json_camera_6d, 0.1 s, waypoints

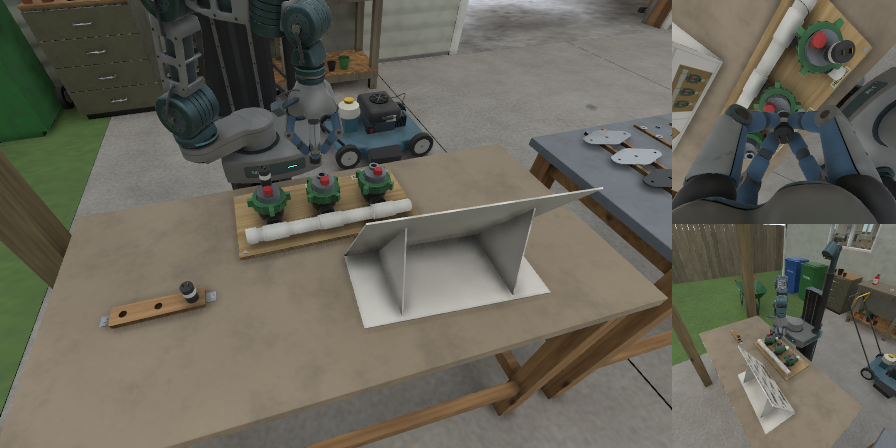R -50 -178 796, 0 70 72, -11 -71 69, 21, tips 0 -20 156, 20 0 157, 0 20 156, -20 0 157. Base. Camera 647, -1 -70 -72
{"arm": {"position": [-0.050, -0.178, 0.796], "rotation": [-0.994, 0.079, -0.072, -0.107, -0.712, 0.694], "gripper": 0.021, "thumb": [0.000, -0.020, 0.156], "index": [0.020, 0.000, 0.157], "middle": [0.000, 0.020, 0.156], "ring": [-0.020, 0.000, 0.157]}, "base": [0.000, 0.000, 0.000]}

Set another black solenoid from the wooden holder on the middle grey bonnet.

{"arm": {"position": [-0.037, -0.183, 0.808], "rotation": [-0.978, 0.157, -0.140, -0.210, -0.704, 0.679], "gripper": 0.007, "thumb": [0.000, -0.011, 0.151], "index": [0.003, 0.000, 0.149], "middle": [0.000, 0.004, 0.148], "ring": [-0.003, 0.000, 0.148]}, "base": [0.000, 0.000, 0.000]}
